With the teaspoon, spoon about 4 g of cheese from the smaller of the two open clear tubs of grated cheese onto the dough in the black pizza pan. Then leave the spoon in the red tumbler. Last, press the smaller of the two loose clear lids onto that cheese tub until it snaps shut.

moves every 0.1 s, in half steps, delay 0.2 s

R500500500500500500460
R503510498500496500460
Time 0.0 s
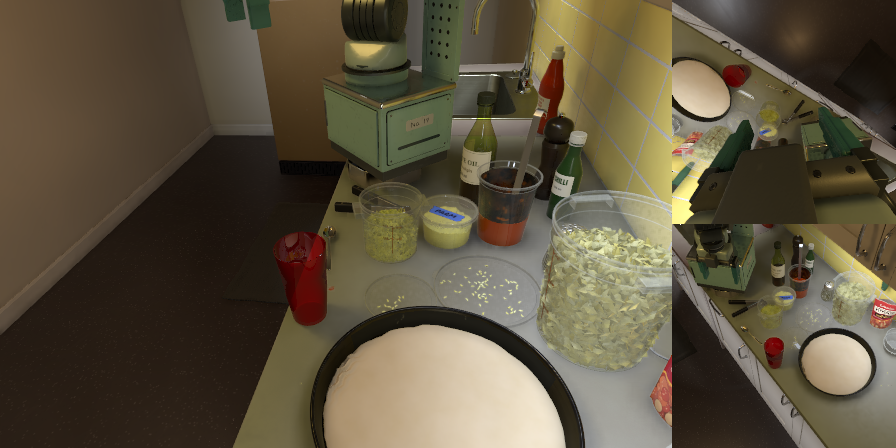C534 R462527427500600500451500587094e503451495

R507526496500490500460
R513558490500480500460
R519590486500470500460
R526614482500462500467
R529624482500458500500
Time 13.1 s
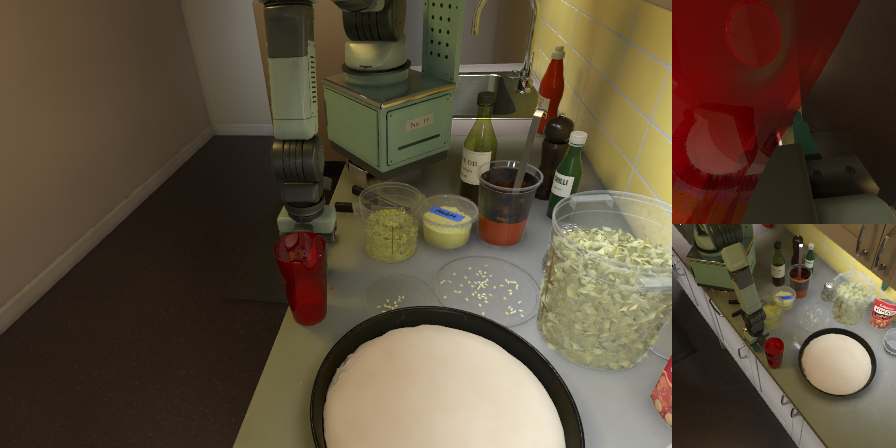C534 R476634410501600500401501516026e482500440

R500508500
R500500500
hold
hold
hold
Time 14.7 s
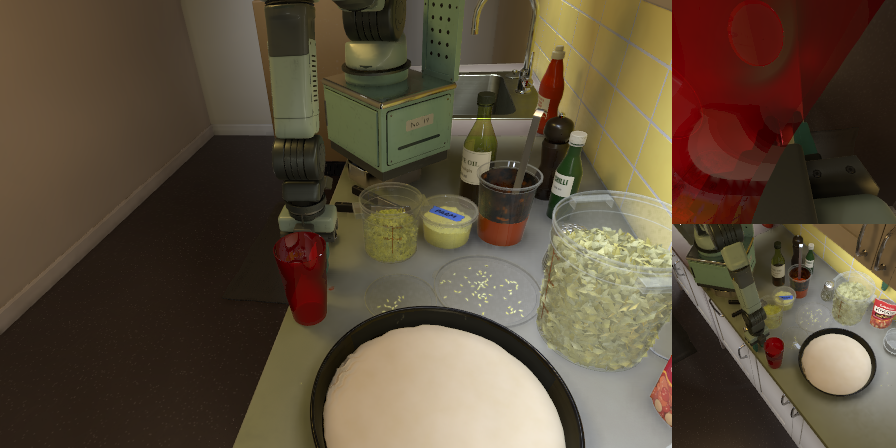C534 R477633410501600500401501516026e483499440

R514498501
hold
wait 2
R500502500
R504504502501498502500
R506506506
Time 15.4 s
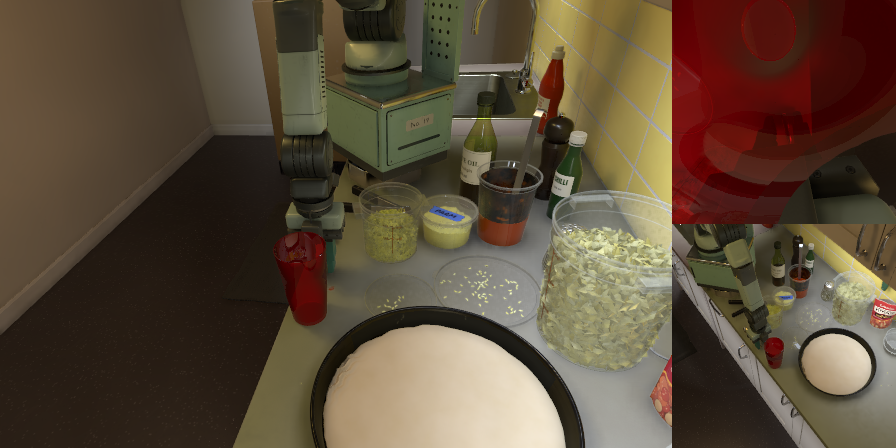C534 R480632410501600500401501516026e485498440

R505508504
R501510502
R500510500
R500508500
R500506500
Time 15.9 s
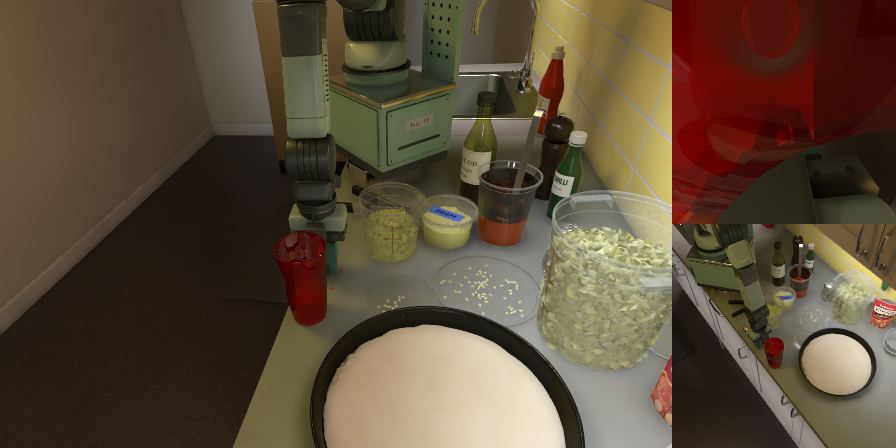C534 R480634411500600500401500515026e486499439

R500506500
R500508500
R500500500
hold
hold
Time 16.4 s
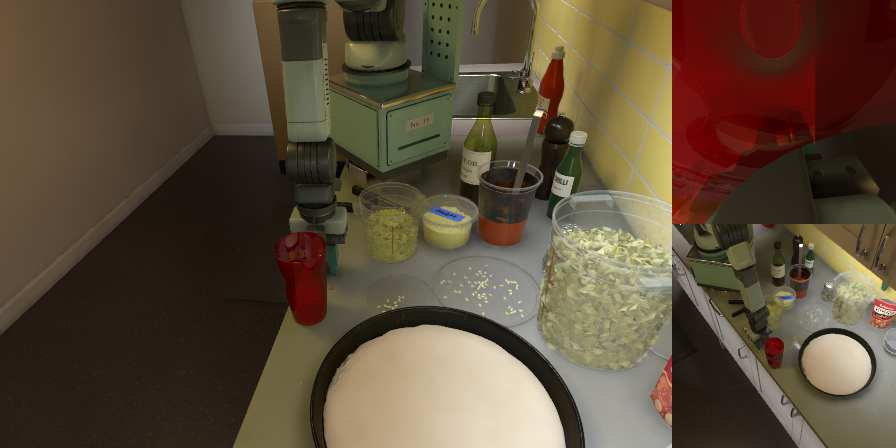C534 R480635411500600500401500515026e486500438

hold
hold
hold
R500500500500500500474
hold
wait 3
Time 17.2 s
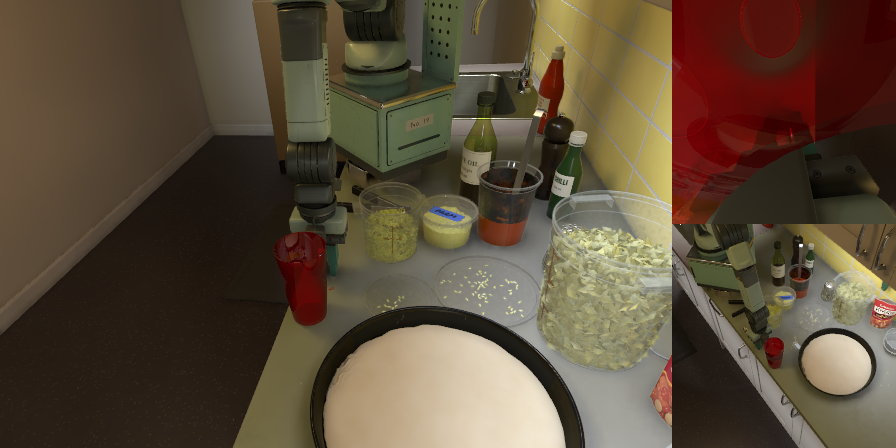C534 R480635411500600500401500515026e486500438

hold
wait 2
R500490500
R500478500
R500458500500498500500
R500442500500494500500
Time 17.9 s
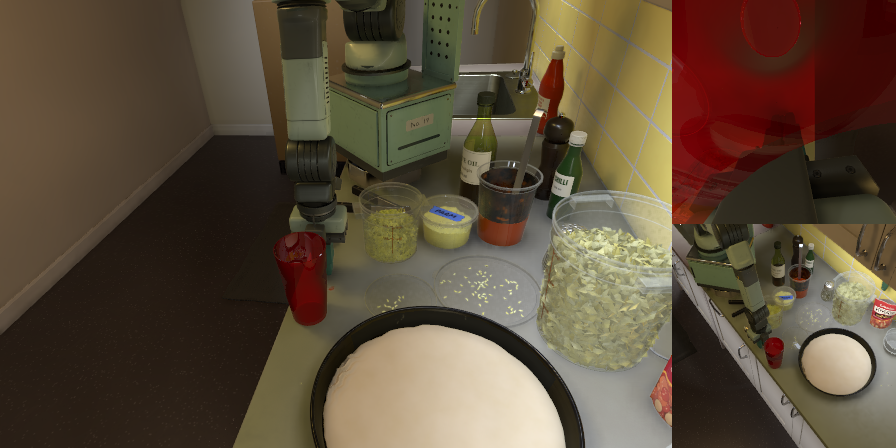C534 R480635411500600500401500515008e486499438

R499428498502482499500
R500418500502470499500
R500412500500458500500
R500410500500452500500
R499418498502454499500
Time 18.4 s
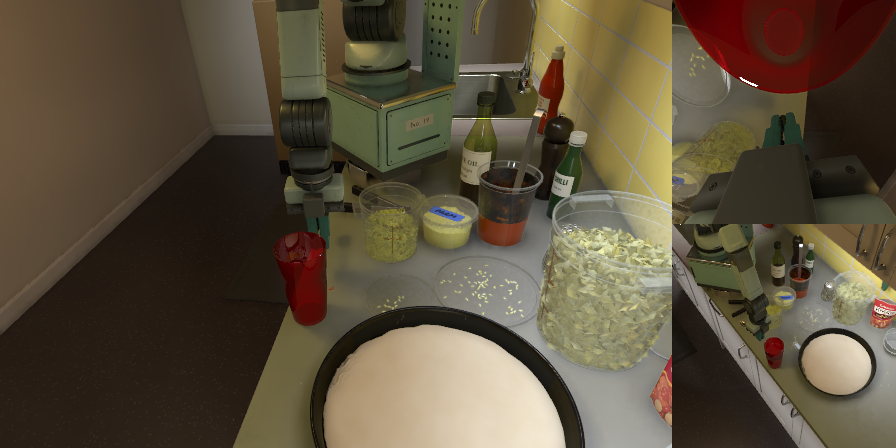C534 R481617411500600500400500500008e486487446

R500430500502458499500
R500450500500470500500
R500468500500482500500
R500486500500492500500
hold
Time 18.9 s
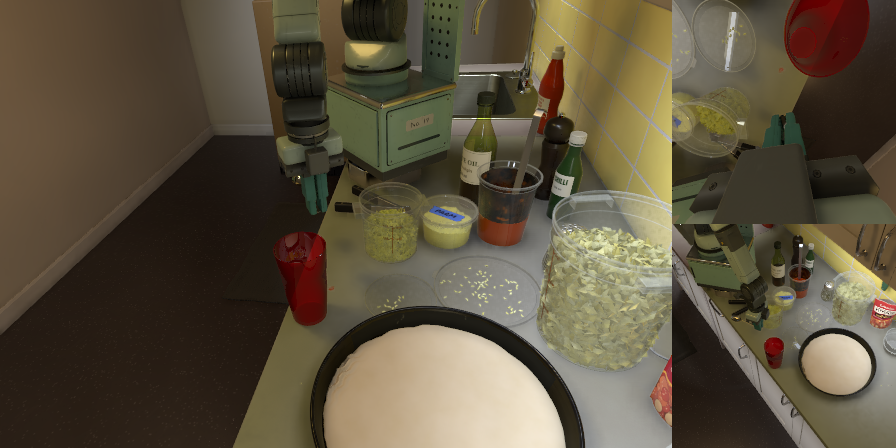C534 R480599411500600500406500465008e485475458

hold
hold
R510494501499492498500
R522484505496484498500
R537468510494470494500
R552456515490456492500
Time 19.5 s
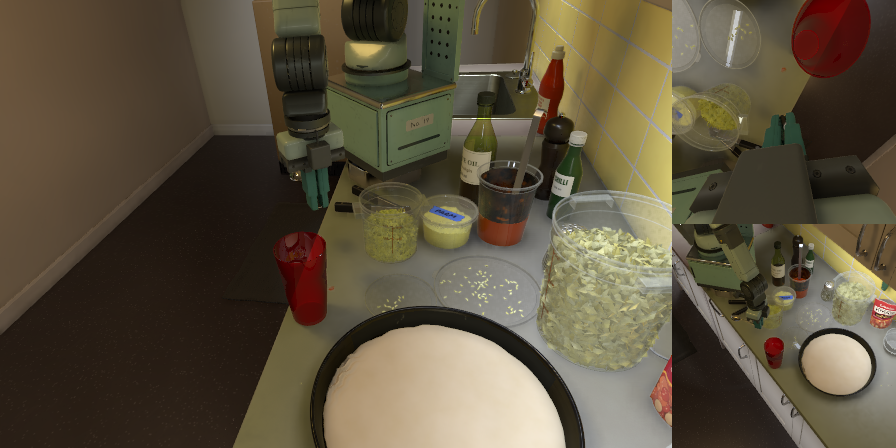C534 R481598411500600500408500462008e484474460

R563450518488448488500
R568448520488446488500
R568446520489446486500
R569450521488446484500
R566462521489450478500
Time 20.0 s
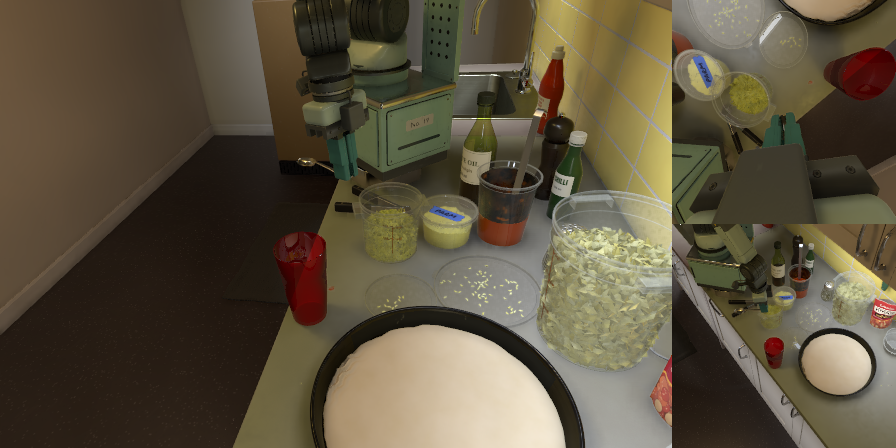C534 R494587415509599493428501430008e484466471

R566470521490454471500
R565482519491460461500
R565488519491464454500
R563492518493466453500
R561492519491466451500
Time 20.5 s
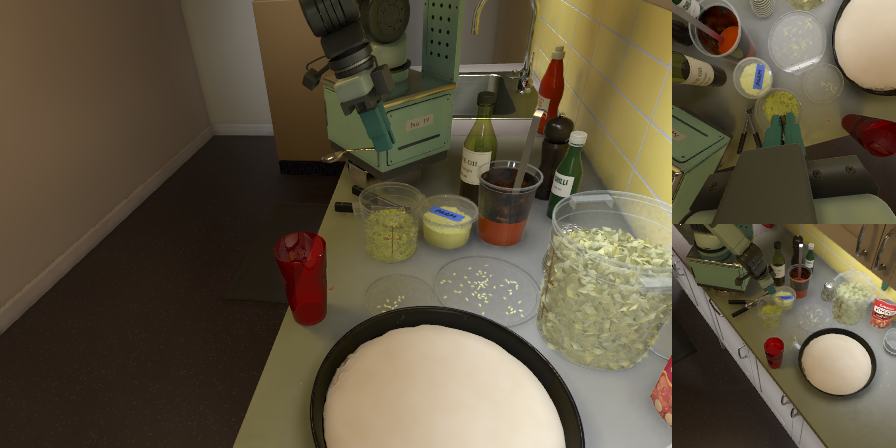C534 R513577420537592492468505405008e473466481

R559492520491466451500
R560492522491466451500
R552492520493470458500
R544492518494474464500
R532494514496482474500
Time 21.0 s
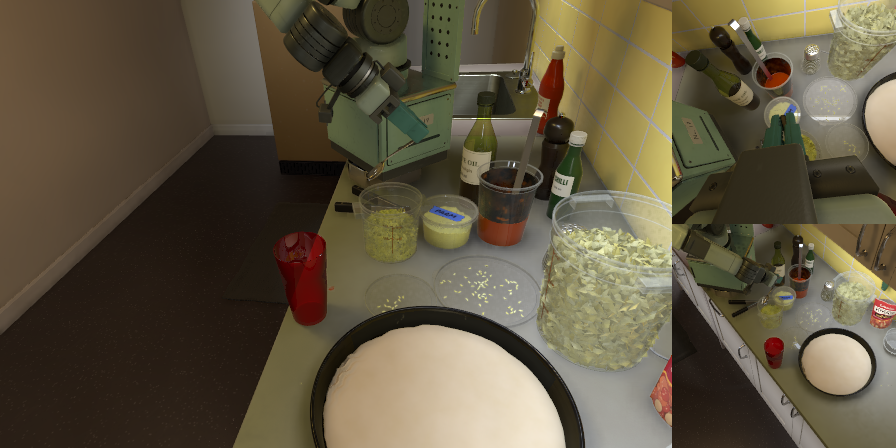C534 R529575426573569503500505400008e448489481

R521498508497488483500
R509498504
hold
R500500500
hold
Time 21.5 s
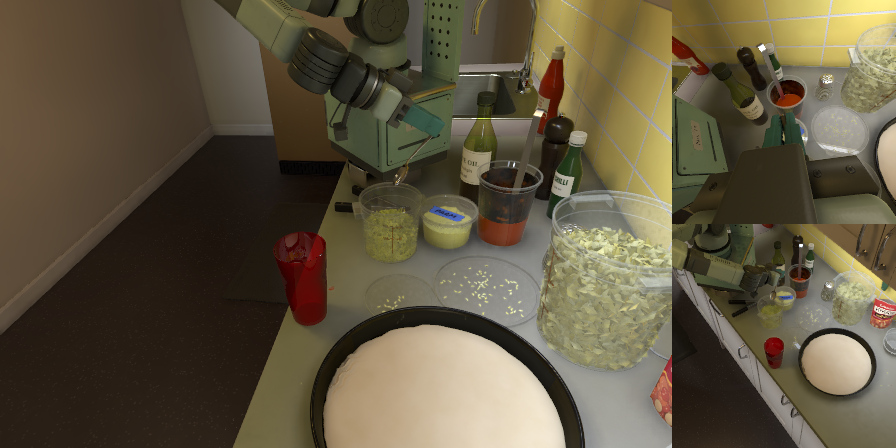C534 R535574428582556511512500401008e440504478

R500502500
R497510499
R496522500
R493544500
R491560501
R490570499500498500500
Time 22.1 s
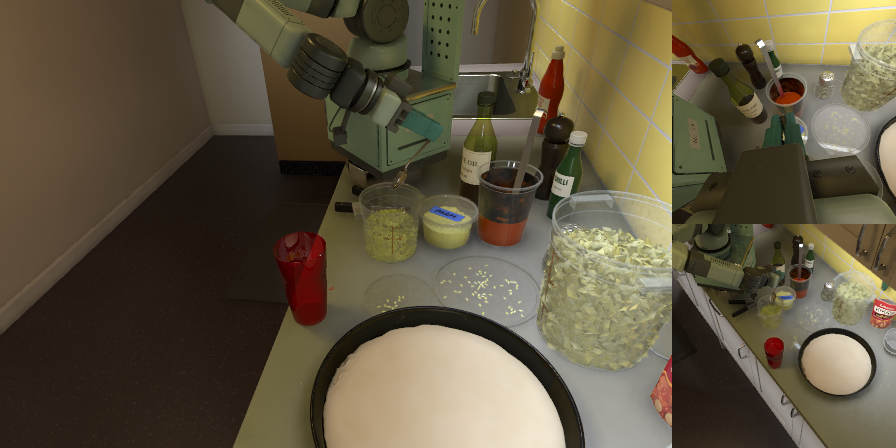C534 R534576428582556511512501401008e440505478

R487572498
R486566499
R486554499499500503500
R483546499
R482538497499500503500
